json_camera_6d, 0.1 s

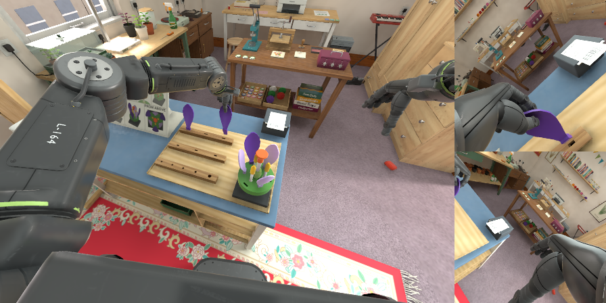R 357 -83 391, 0 62 79, 12 -78 61, 81, tips 13 -10 103, 18 89 104, 3 90 105, -11 90 102, -24 88 86. L -5 -174 672, -3 68 74, -34 68 -64, 0, tips 13 -34 104, 21 -44 105, 4 -44 105, -8 -33 49, -18 -33 44. Base. Head 7 52. Camera 588, 0 -62 -79
{"right": {"position": [0.357, -0.083, 0.391], "rotation": [-0.993, -0.093, 0.073, 0.118, -0.780, 0.615], "gripper": 0.081, "thumb": [0.013, -0.010, 0.103], "index": [0.018, 0.089, 0.104], "middle": [0.003, 0.090, 0.105], "ring": [-0.011, 0.090, 0.102], "little": [-0.024, 0.088, 0.086]}, "left": {"position": [-0.005, -0.174, 0.672], "rotation": [0.939, 0.274, -0.210, -0.344, 0.684, -0.644], "gripper": 0.000, "thumb": [0.013, -0.034, 0.104], "index": [0.021, -0.044, 0.105], "middle": [0.004, -0.044, 0.105], "ring": [-0.008, -0.033, 0.049], "little": [-0.018, -0.033, 0.044]}, "base": [0.000, 0.000, 0.000], "head": [0.120, 0.902]}

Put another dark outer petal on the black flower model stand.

{"right": {"position": [0.357, -0.083, 0.391], "rotation": [-0.993, -0.092, 0.074, 0.118, -0.780, 0.614], "gripper": 0.081, "thumb": [0.013, -0.010, 0.103], "index": [0.018, 0.089, 0.104], "middle": [0.003, 0.090, 0.105], "ring": [-0.011, 0.090, 0.102], "little": [-0.024, 0.088, 0.086]}, "left": {"position": [0.002, -0.174, 0.650], "rotation": [0.908, 0.332, -0.255, -0.416, 0.659, -0.626], "gripper": 0.000, "thumb": [0.015, -0.051, 0.097], "index": [0.018, -0.035, 0.102], "middle": [0.004, -0.036, 0.100], "ring": [-0.008, -0.033, 0.048], "little": [-0.018, -0.033, 0.044]}, "base": [0.000, 0.000, 0.000], "head": [0.120, 0.902]}
